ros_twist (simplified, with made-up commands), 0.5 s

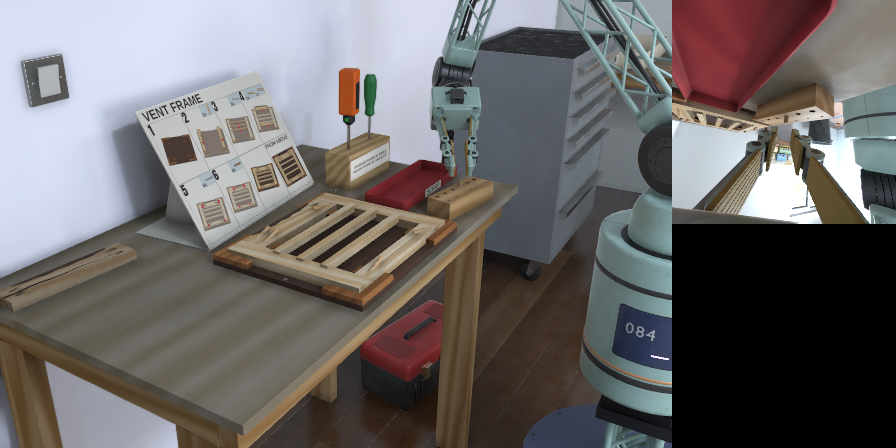R 3 -473 89, 79 45 -42, -50 87 0, 26. Camera 1458 133 627, -77 -50 -40, -54 84 -1

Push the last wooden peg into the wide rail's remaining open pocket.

twist: {linear: {x: 0.005, y: 0.001, z: -0.031}, angular: {x: 0.00, y: 0.00, z: 0.00}}
gripper: {position: 0.026}
